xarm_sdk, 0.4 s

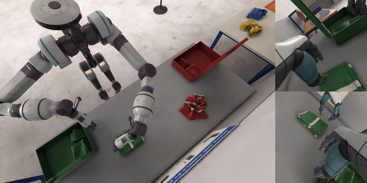R 511 -282 990, -11 -2 -99, 97 20 -11, 56, tips 21 20 154, 30 96 155, 6 96 154. L 780 -174 955, 1 -20 -98, 0 98 -20, 50, tips 21 -23 153, 30 -93 155, 6 -93 154. Base. Camera 942 -53 1988, -38 20 -90, 58 81 -7
right.set_servo_cartesian([510.6, -282.1, 990.0, -173.8, -0.1, 101.5])
right.set_gripper_position(398)
right.move_thumb(21.2, 19.8, 153.6)
right.move_index(29.6, 95.8, 154.7)
right.move_middle(5.6, 96.1, 154.2)
left.set_servo_cartesian([780.1, -174.4, 955.1, -168.4, 0.4, -179.9])
left.set_gripper_position(355)
left.move_thumb(21.4, -22.9, 153.1)
left.move_index(29.5, -92.6, 154.5)
left.move_middle(6.2, -93.3, 154.0)
base.move(0.0, 0.0, 0.0)

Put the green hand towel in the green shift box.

right.set_servo_cartesian([510.5, -281.6, 990.2, -173.8, 0.0, 101.5])
right.set_gripper_position(399)
right.move_thumb(21.3, 19.9, 153.6)
right.move_index(30.2, 96.2, 154.5)
right.move_middle(5.5, 96.3, 154.6)
left.set_servo_cartesian([780.4, -111.1, 953.3, -167.7, 0.2, -179.9])
left.set_gripper_position(357)
left.move_thumb(21.5, -22.8, 153.0)
left.move_index(29.5, -93.6, 154.5)
left.move_middle(6.1, -93.2, 154.1)
base.move(0.0, 0.1, 0.0)
